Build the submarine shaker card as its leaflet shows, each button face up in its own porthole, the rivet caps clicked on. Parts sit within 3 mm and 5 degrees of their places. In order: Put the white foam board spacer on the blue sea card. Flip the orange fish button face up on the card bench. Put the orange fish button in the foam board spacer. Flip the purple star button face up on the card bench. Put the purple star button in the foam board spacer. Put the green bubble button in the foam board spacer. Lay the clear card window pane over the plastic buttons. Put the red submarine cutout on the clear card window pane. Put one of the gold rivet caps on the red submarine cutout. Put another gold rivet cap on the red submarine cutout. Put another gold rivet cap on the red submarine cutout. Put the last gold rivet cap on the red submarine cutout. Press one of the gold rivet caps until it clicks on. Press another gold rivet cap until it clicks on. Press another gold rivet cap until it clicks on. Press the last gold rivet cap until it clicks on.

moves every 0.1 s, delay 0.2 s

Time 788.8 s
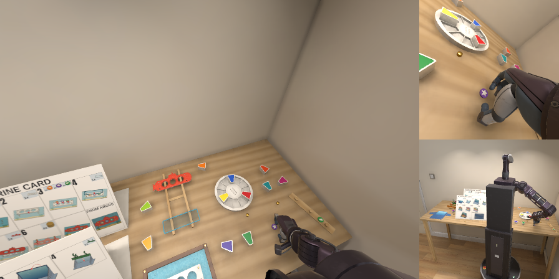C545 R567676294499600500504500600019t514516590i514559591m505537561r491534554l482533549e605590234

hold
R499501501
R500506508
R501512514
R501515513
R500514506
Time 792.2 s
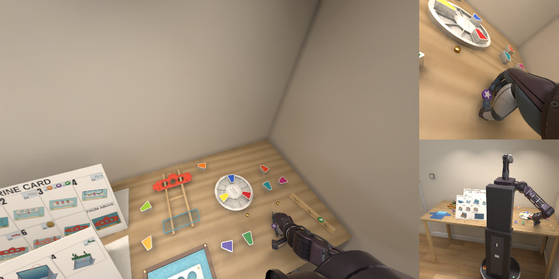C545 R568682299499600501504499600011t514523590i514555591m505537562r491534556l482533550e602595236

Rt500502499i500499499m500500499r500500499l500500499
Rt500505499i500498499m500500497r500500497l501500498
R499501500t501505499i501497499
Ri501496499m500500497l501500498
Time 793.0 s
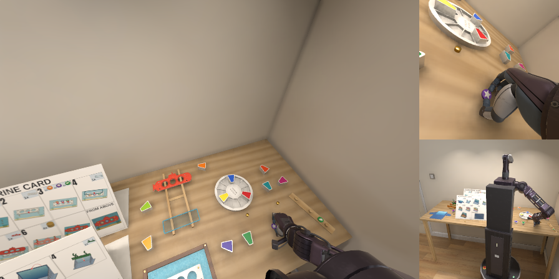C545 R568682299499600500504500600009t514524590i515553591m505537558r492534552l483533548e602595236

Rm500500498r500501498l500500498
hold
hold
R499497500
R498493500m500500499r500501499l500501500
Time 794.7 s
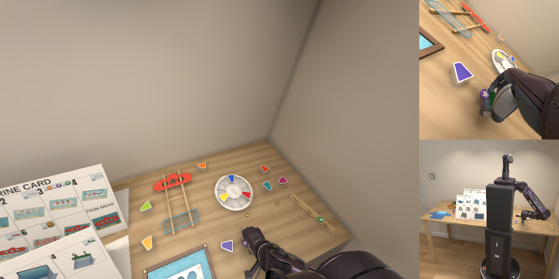C545 R531673282501600500468500595007t515524590i515552592m505537556r492535550l482534545e595603232

R450500478499486500500e475522500
R450501478500485500500e473522501
R450501478500485500500e471521500
R450501477500485500500e468520500
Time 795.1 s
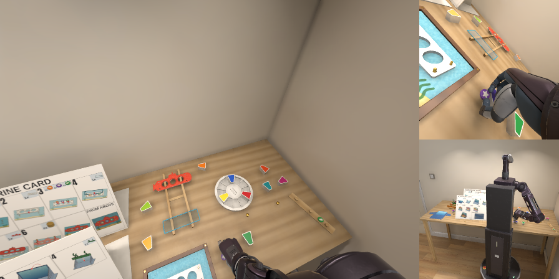C545 R511673272500600500449500586007t515524590i515552592m505537556r492535550l482534545e584613230

R450500477499486500500
R452501478499486500500
R458507481499489500500
R467513486500493500500m500500501r500500501
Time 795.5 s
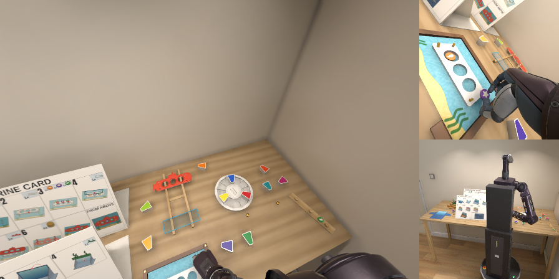C545 R490673263501600500432500574007t515524590i515552592m505537556r492535550l482534545e571622230

R479515491500496501500t500503499i501496498
R490512496i501495498m500500499r500500499
R497507499i501496498l500501499
R499502500t499502499i500497499m500500499r500500499
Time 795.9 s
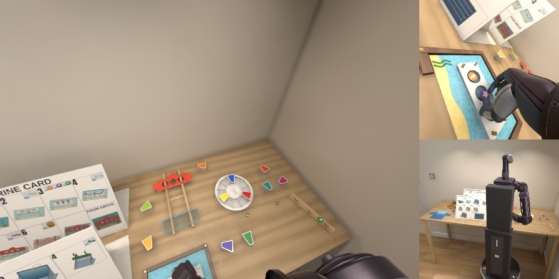C545 R477677256501600500424500565007t515524590i515552592m505537557r492535550l482534545e560626229

Rm500500501r500500501l501500500
hold
Rt500502499l500499501
hold
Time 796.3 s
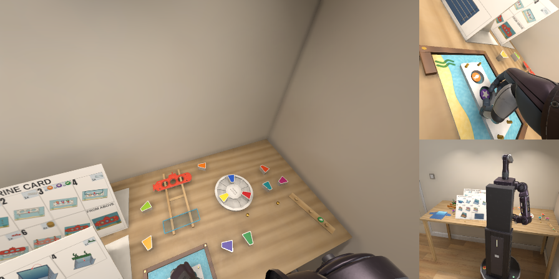C545 R476679256500600500424500565007t514524591i515552592m505537556r492535550l482534545e559626229

hold
hold
hold
hold
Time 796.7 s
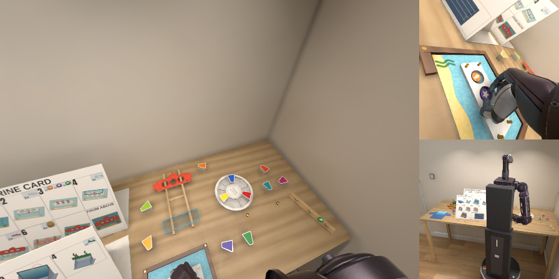C545 R476679256500600500424500565007t514524591i515552592m505537557r492535550l482533546e559626229

R499501503
R499501504
R499500504
hold
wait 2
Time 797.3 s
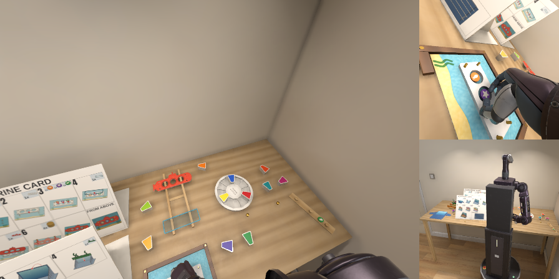C545 R476679257500600500424500565007t514524590i515552592m505537557r492535550l482533546e559627230

Rt500501499i500498499
Rt500500499i500499500
Rt500498500i500502500
Rt499495501i499505500
Rt499495501i499508500m500500501r500500501l500500501
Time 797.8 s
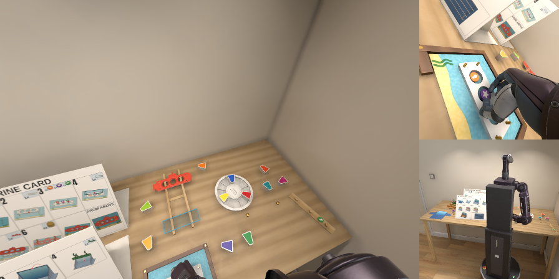C545 R476679257500600500424500565008t514524590i515552592m505537557r492535550l482533546e559627230

Rt500497500i499507500m500500503r500500502
Ri499506500m500500504l500500502
Rm500500504r500500502l500500502
hold
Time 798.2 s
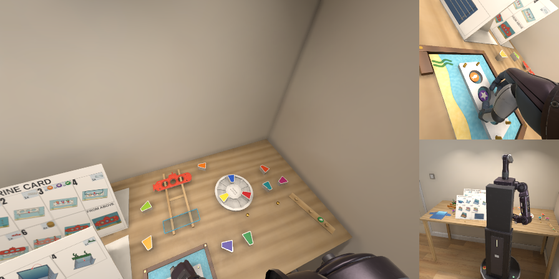C545 R476679257500600500424500565016t514520591i514559591m505537559r492535552l482533547e559627230

Rr500499503l501499502
hold
Ri500500501l501500501
hold
R503495502t500501500i500499500
R510485504500502499500t500504499i500496499m500500499r500500498l500500499
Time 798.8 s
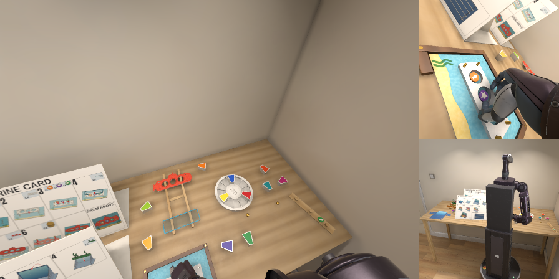C545 R476679257500600500424500565017t514519591i514561591m505537562r492534555l482532550e559627230

R522481508500507500500t500505499m500500497l500500498e520493499
R538488512500513500500r500500497
R549496516500517500500t500498500i500500501m500500502r500500501l500500501
R552500517500519500500t500500499i500497500m500500501r500500501l500500501
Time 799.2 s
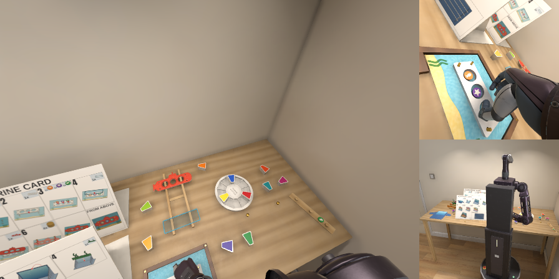C545 R481674259500600500427500568013t514522590i514558591m505537561r492534554l482533549e564625229

R553500518500520500500t500498500i500499500m500500502r500500502l500500502
R553500518500519499500t500499501i500501500m500500501
R552500518500519499500i500501500e529477496
R553501518500520499500e528476498
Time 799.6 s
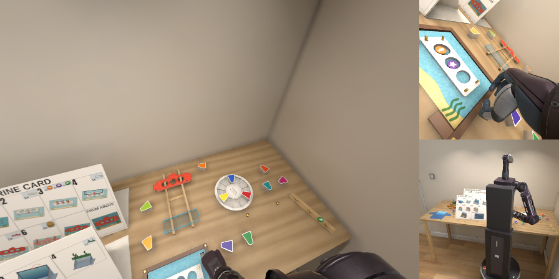C545 R502673265500600500447500585011t514523589i514556591m505537561r492534555l482533549e578617225

R552500518500519499500
R552500518500519499500
R553500518501519499500
R553501517501519499500
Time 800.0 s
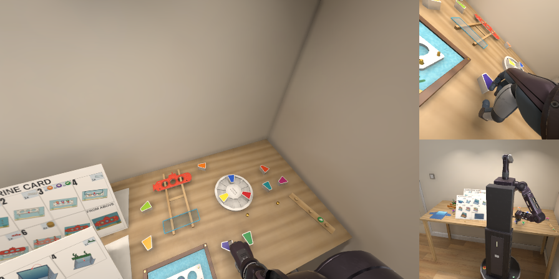C545 R524673273500600499471501596013t514522590i514557591m505537562r492534555l482533550e589607224

R553500517500520499500e518478503
R552500517500520499500e517479505
R553500518500519499500
R553500518500519500500
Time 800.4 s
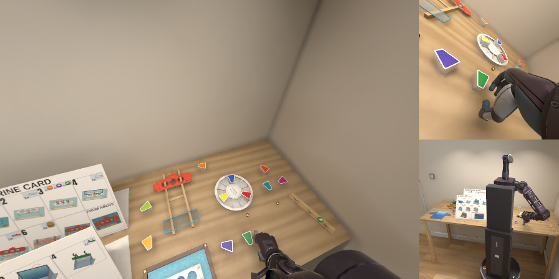C545 R546673280500600500499500600013t514521591i514557591m505537562r492534555l482533550e597598224

R553500518500519500500
R553500518500520499500e509487506
R553499518500519499500e508488508
R553499518500519499500e507489509
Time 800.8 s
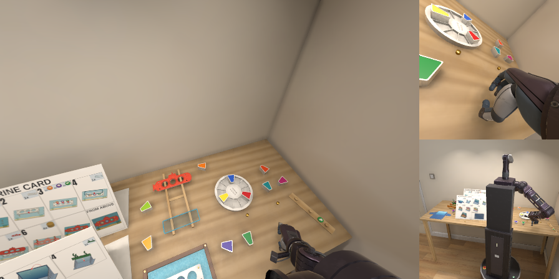C545 R569673287499600499526501597013t514521591i514557591m505537562r492534555l482533550e603590226

R553499518500520499500e506491511
R553500518500520499500e505494512
R551500517500519499500e505495513
R548501516500517499500e504497515
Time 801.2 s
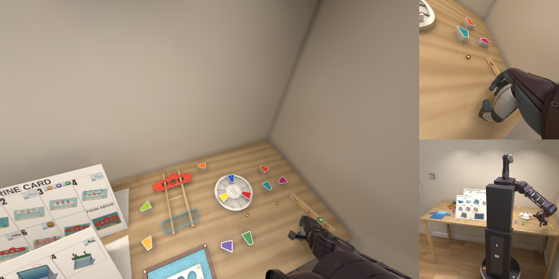C545 R591673294500600499552501586013t514521591i514557591m505537562r492534555l482533550e606585230

R541502514500513499500
R530504511500507499500
R517504506
R506502502
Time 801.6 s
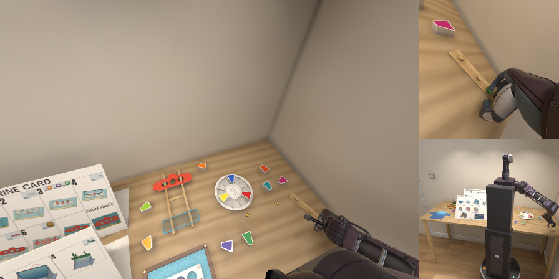C545 R611673300500600500571501571013t514521591i514557591m505537562r492534555l482533550e608583236

hold
hold
hold
hold
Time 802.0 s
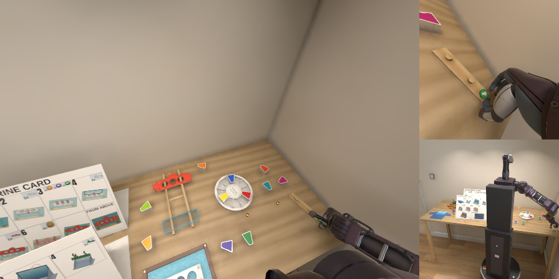C545 R616674302500600500572500569013t514521591i514557591m505537562r492534555l482533550e608584237

R503503504
R507507507
R507509507
R504509505
R501508502
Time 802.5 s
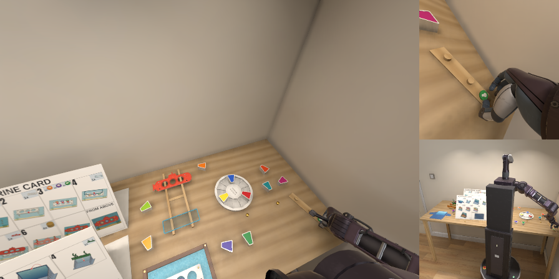C545 R618676303500600500572500569013t514521591i514557591m505537562r492534555l482533550e607585238

R499508500
hold
hold
hold
